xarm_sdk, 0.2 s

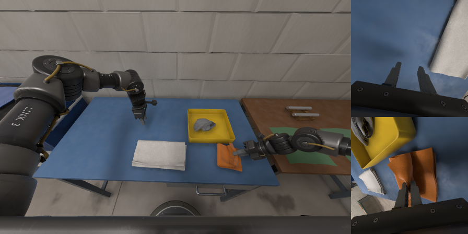R 406 -333 901, 14 59 -80, -18 -78 -60, 7. L 609 198 949, -1 0 -100, -100 1 1, 40. Base. Head 0 48. Camera 129 0 1514, 67 0 -74, 0 -100 0
right.set_servo_cartesian([406.5, -333.3, 901.2, -142.9, 0.0, -13.0])
right.set_gripper_position(56)
left.set_servo_cartesian([609.0, 198.3, 948.8, 179.7, -0.1, -90.7])
left.set_gripper_position(309)
base.move(0.0, 0.0, 0.0)
head.move(-0.1, 48.0)

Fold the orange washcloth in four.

right.set_servo_cartesian([404.1, -345.3, 884.1, -139.3, -0.3, -13.2])
right.set_gripper_position(29)
left.set_servo_cartesian([609.0, 198.0, 948.8, 179.7, -0.1, -90.7])
